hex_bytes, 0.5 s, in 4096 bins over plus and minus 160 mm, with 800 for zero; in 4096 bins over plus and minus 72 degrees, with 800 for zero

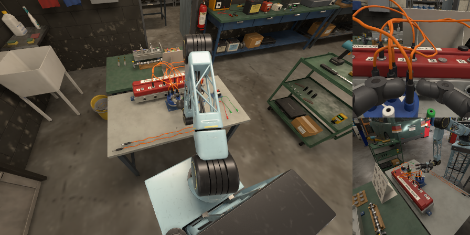R 27 786 814, -24 7 97, 97 0 24, 13, tips 0 -20 157, 30 100 174, 0 17 160, -30 100 174. Base. Camera 973, 0 81 59, 100 0 0

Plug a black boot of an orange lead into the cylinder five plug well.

B308BC55693C6EE7C2DD78008008008008CE76180080E7FD8008C576B800800800
